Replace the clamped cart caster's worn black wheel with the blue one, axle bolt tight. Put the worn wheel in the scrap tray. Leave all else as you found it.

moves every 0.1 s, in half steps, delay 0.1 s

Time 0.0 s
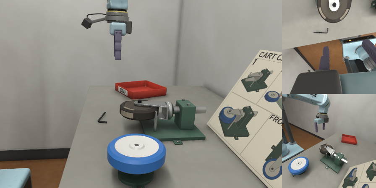C516 R485519421500600500515500401072e428462363

hold
B500505500
B500518500
B500533500
B500544500
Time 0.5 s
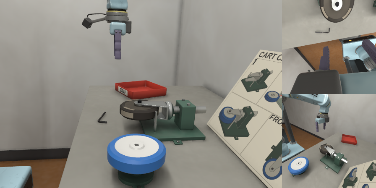C516 R484519427500600501515501401072e427462369

B500548500
B500542500
B500529500
B500512500
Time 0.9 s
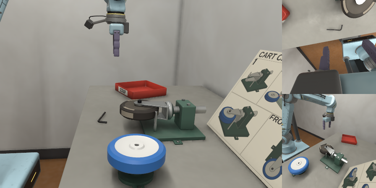C516 R481519444500600500515500401072e425462384

hold
hold
hold
hold
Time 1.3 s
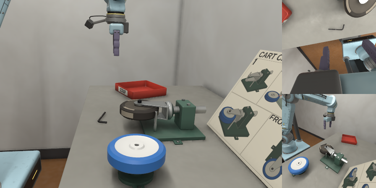C516 R481519445500600500515500401072e424462387

hold
R495514497500492500460
R490532493500480500460
R480558487500462500460
R470580480500442500466
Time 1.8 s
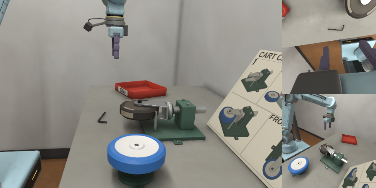C516 R480523444500600500521500402060e424462386

R462600475500424500500
R463608473500416500500
R462610475500414500500
R463606476500416500500
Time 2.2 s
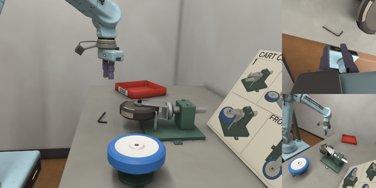C516 R472546439500600500573500432026e424461384

R468600479500420500500
R476588482500430500500
R486560488500452500500
R492536494500472500500
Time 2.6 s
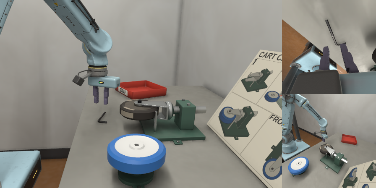C516 R466565435500600500597500476026e428462386

R498516499
R500504500500498500500
hold
hold
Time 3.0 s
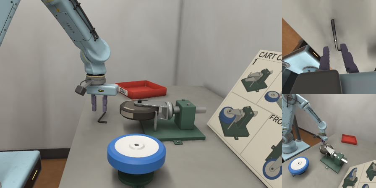C516 R465570434500600500599500489026e430463387

R503504502500500500491
R506510506
R511516512500502500500
R514522514
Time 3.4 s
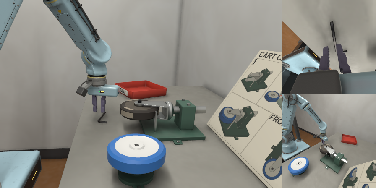C516 R467571436500600500599500488017e432465389

R516524513
R512522508
R508516503
R504510501
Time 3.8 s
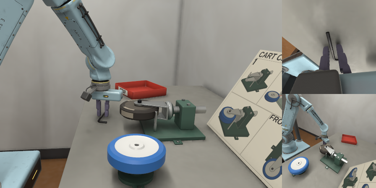C516 R469576438500600500599500488017e435467392

hold
R500502500
R500502500500502500483
hold
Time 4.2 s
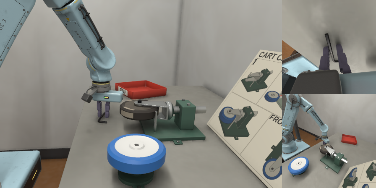C516 R470577438500600500599500488017e436467392

R500502500500500500500
hold
hold
hold
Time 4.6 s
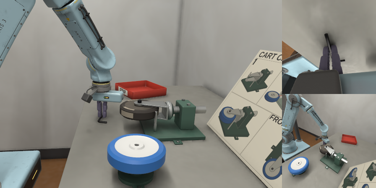C516 R470577438500600500599500487006e436467392

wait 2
R497494501
R500480500
R506456499500502500500
R512436496500504500500
R533418491500508500500
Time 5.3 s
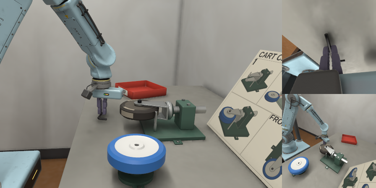C516 R470572438500600500599500487006e434466390

R557408483500510500500
R581412472500514500500
R593430466500516500500
R599454463499516502500
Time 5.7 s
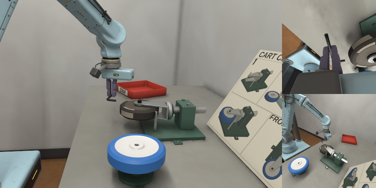C516 R483552433500600500597500478006e433463383

R600474461500516500500
R595496465500516500500
R582512468500514500500
R559514477
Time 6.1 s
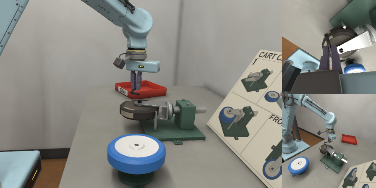C516 R502547426500600500595500468006e440466382

R534508484500504500500
R513502494
hold
hold
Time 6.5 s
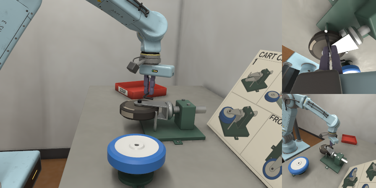C516 R511549422499600500593501464006e446469383

hold
R499500497503504502500
R499496494511506509500
R501492488521512519500
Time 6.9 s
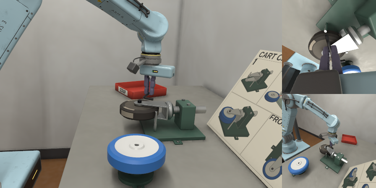C516 R511549422498600502593503462006e446469383

R501490484532516528500
R502484482545520537500e532508456
R502480482554522541500
R503476485560524543500
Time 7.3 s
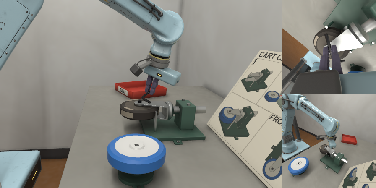C516 R511546419478593529584533456006e451470375

R504474486565526543500
R506472492569528541500
R507472493571532538500
R508476496567532533500
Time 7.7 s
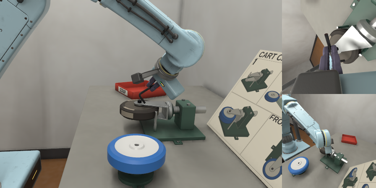C516 R512541416465559573559574469006e459474362

R507480500563532528500
R508486503557532523500
R506492502545528518500
R505498503530520513500
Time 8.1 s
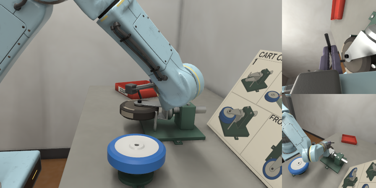C516 R513537416478515596539592495006e464478351

R503504502516512508500
R501504503508506503500
hold
R500500500500500500500
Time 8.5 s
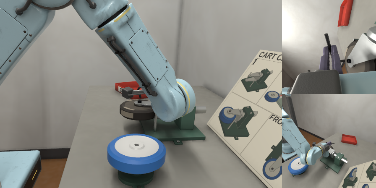C516 R514537417485502599534594503006e466480349

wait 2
R498502499
R497506501
R497508501
R498508499e503502507
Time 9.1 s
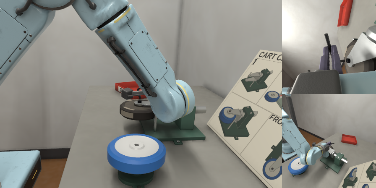C516 R514538417485502599534594503006e466480348

R498506499
R499508502
R497506501
R496504499501498503500
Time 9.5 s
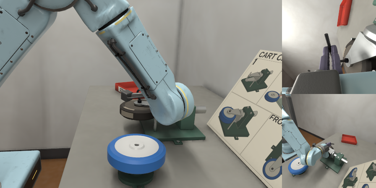C516 R513539417485502599534594503006e467480349

R500508500497498515500
R507514500494498527500
R509518501493498532500
R509520501493498532500
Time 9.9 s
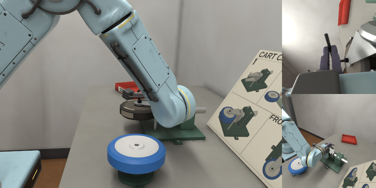C516 R515541417485501599522598502006e468482350

R509520501493500532500
R506520502494500527500
R504514501494498516500
hold
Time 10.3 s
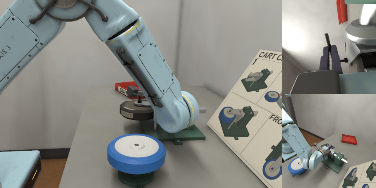C516 R517544417485501599500600499006e471484352

hold
hold
R498498499
R498492499
R497488501502500494500
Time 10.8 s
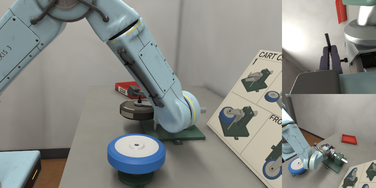C516 R517544417484502599500600498006e471484352

R496490499502500489500
R494488498503500481500
R492484497503500473500
R489482498504500469500
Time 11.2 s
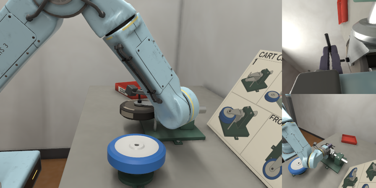C516 R516541417485502599514599500006e469482351

R488482499505500467500
R491486499505500474500
R494490498503500481500
R496494499
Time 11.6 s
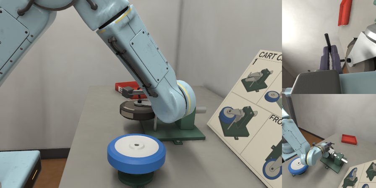C516 R514538417485502599531595503006e467480350

hold
hold
hold
R500504500497500498500
R502506501495500497500
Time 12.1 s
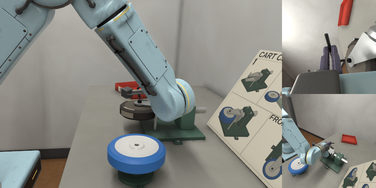C516 R513537417485503599534594503006e466480349

R502506501
R500508500498500499500
R498508499
R498508499
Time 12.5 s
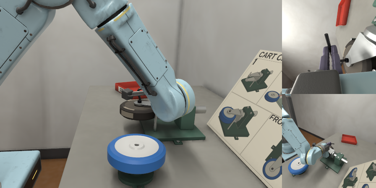C516 R514539417485505599536593500006e466480350

R497506501
R496506499498500503500
R500510500496500514500
R507512500495500526500
